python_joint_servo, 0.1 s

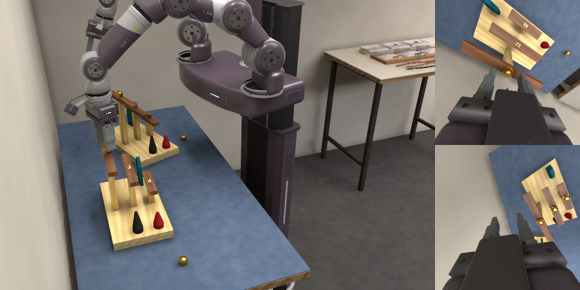R joints 35 -3 22 120 0 21 75, 353 -398 363, 28 -20 -94, -89 31 -33, 40. L joints -16 39 19 73 0 49 -160, 523 57 258, 0 0 -100, -7 100 0, 50. Torso joints 814. Base. Camera 901 1131 845, -51 -71 -48, -81 58 -1
right.servo_j([0.619, -0.049, 0.384, 2.088, -0.004, 0.369, 1.310])
right.gripper.move(0.040)
left.servo_j([-0.277, 0.678, 0.339, 1.274, -0.002, 0.850, -2.792])
left.gripper.move(0.050)
torso.move(0.814)
base.move(0.000, 0.000, 0.000)

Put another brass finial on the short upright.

left.servo_j([-0.273, 0.629, 0.308, 1.280, -0.002, 0.925, -2.769])
